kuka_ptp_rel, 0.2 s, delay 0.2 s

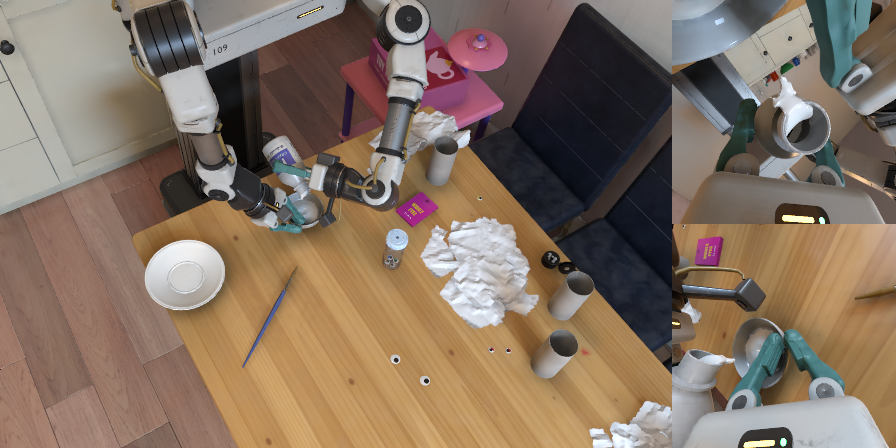R joints 19 69 8 114 116 37 17, 420 -116 35, 39 56 -73, 57 -77 -29, 2. L joints 13 116 71 55 154 -93 12, 339 -82 103, -85 -50 -17, 24 -64 73, 58. Torso joints 715. Camera 1003 -505 1121, -42 35 -84, 57 82 6

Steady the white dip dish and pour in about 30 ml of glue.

R: GRIP(0.0)
L: PTP_REL {A1 4.50, A2 -2.46, A3 -2.02, A4 9.71, A5 -6.58, A6 9.36, A7 0.01}
L: GRIP(49.7)
